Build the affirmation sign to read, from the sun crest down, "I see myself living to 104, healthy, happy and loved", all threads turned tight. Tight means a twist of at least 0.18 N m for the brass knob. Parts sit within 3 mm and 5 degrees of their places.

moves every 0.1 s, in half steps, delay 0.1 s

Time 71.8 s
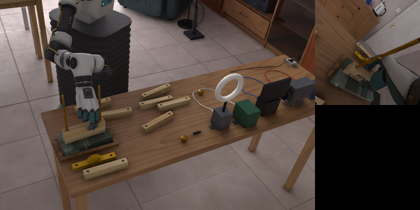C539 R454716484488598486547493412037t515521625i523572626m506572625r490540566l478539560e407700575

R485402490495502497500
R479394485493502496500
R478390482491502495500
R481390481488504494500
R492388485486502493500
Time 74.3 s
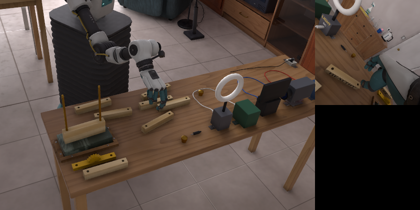C539 R517712510498597476565483426036t515521625i524572626m506572625r490540566l478539560e455704592

R519550519
R510530512502498501500
hold
hold
R499494502500500500500
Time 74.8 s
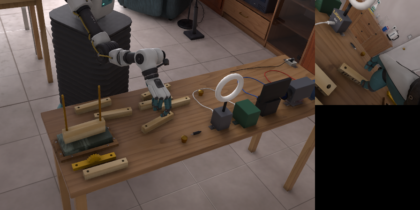C539 R520722513496598479567488426036t515521625i524572626m506572625r490540566l478539560e457707596

hold
R499498502
R500510504
R500526504
R500542504
R500550504
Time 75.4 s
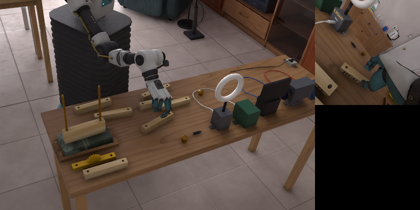C539 R521726513495598480567488426036t515521625i524572626m506572625r490540566l478539560e457709597

R500544504
R499528502
R499512502
hold
hold
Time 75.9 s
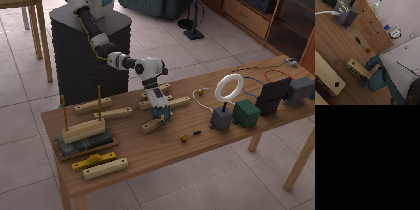C539 R521735513495598480567488426036t515521625i524572626m506572625r490540566l478539560e455711598

hold
Rt500508501i498497501m498496501
Rt500510500i499494500m498494499
Rt501511499i499494499m498494498
Rt502512498i500492498m499493497
Rt502513497i499493498m499494498
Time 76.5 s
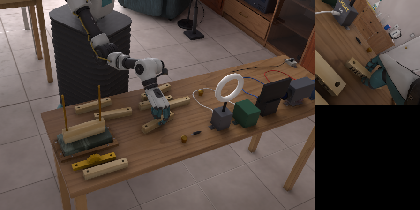C539 R521735513495598480567488426021t516530625i522566625m504566624r490540566l478539560e455711598

Rt501514497
Rt500514496i499493498m499494498
Rt499514496
Rt498515496
hold
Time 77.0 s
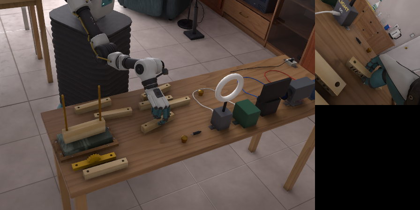C539 R521735513495598480567488426019t515532625i522566625m502566624r490540566l478539560e456711598

hold
hold
R499480502
R497460501
R492428498496500495500
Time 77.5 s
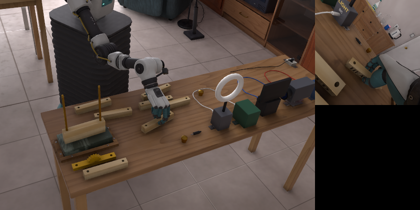C539 R521733513495598480567488426019t514531625i522566625m502566624r490540566l478539560e456711598

R482406495491500491500
R468394488483500485500
R456392480478500482500
R448396475473502477500
R447396472473502475500
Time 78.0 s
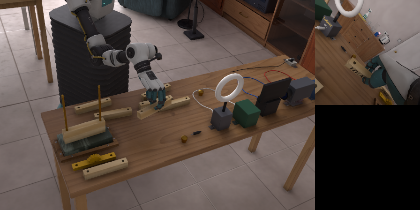C539 R514710509506594467564471429019t514531625i522566625m502566624r490540566l478539560e451710594

R449398469472504476500
R451396468475506478500
R453398464480510483500
R450400463484514487500
R440408460493514496500
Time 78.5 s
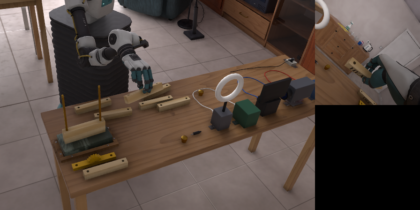C539 R502685500520583448553446434019t514531625i522566625m502566624r490540566l478539560e438709586

R426418460503514504500
R412432461515512510500
R401448465522510514500
R393458467527508518500
R390468468530506520500
